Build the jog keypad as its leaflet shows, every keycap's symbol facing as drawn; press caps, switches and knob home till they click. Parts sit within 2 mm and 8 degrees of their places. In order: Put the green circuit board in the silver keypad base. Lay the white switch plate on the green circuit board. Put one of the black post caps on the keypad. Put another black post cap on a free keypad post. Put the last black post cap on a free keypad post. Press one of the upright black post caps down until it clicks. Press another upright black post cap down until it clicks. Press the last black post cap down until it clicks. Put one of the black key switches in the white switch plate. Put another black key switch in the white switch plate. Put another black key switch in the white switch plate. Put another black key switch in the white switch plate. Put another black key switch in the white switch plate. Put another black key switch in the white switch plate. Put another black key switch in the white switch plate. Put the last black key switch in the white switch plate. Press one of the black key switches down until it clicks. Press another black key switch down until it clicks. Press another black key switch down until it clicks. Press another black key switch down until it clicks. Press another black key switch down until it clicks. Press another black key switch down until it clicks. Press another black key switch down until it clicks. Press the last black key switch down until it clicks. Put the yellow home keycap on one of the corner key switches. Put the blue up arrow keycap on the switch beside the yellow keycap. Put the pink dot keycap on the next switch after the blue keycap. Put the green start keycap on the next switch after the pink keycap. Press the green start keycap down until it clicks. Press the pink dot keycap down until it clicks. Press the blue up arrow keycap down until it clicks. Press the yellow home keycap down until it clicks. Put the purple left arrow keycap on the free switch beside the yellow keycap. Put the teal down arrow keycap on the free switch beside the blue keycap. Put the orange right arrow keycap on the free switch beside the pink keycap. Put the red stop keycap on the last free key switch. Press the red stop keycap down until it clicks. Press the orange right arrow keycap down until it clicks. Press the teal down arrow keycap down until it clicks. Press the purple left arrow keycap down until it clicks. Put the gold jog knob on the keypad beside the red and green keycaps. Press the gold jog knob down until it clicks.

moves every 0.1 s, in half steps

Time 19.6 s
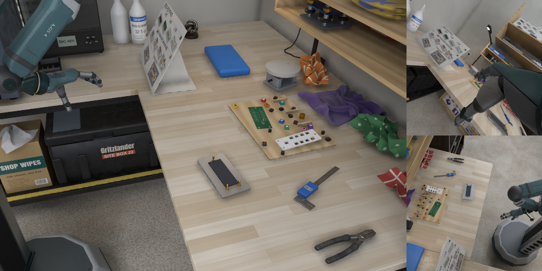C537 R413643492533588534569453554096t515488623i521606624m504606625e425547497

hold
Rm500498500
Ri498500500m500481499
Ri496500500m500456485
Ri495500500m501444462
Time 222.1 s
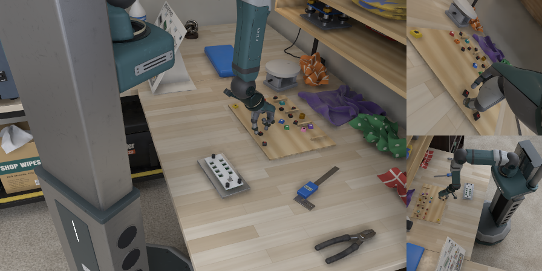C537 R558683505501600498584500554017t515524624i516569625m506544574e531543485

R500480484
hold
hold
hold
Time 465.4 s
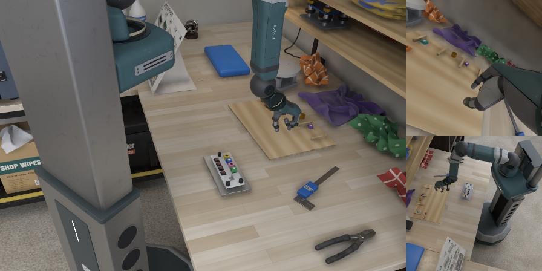C537 R578677499498599517598499519016t515525624i515568625m506543574e536539475

R612504563511512503500
R610506562511510501500
R589512550508508500500
R564520536506506501500
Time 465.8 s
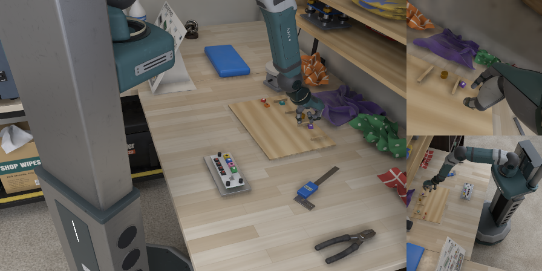C537 R599678511497597524599500511016t515525624i515568625m506543574e536549476

R538518521504504501500
R521510509
R509502502501502498500
R502502500
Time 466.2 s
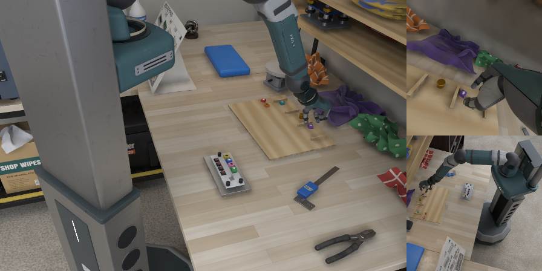C537 R605680515497597525600500509016t515525624i515568625m506543574e536555476

hold
hold
R505514513494490499500
R508526525489484499500
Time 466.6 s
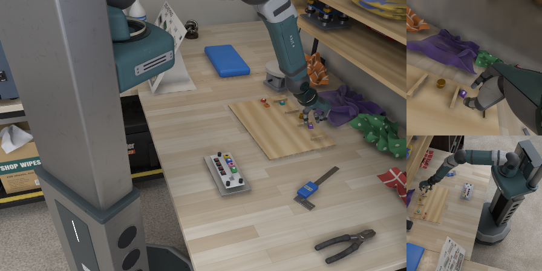C537 R605682515497597524599500511016t515525624i515568625m506543574e535557476

R507532521491486498500
R502526510
R500516502
hold
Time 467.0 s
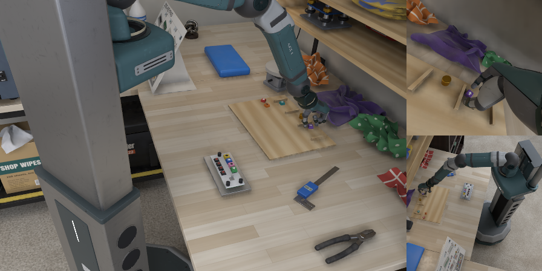C537 R606687518496598520598500518016t515525624i515568625m506543574e534565477

R500500500
hold
Rt500506500i500496500
hold
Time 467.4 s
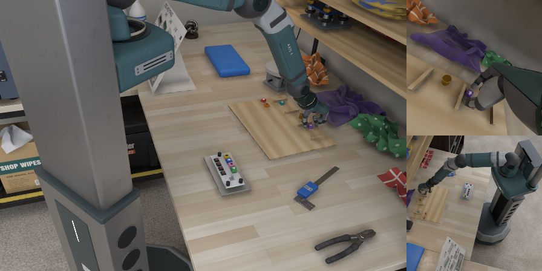C537 R606687518497598520598500517015t515525624i515568625m506543574e534565477

Ri500495500
Rt500505500i500495500
Rt500504500i500495500
Rt500504500i500495500
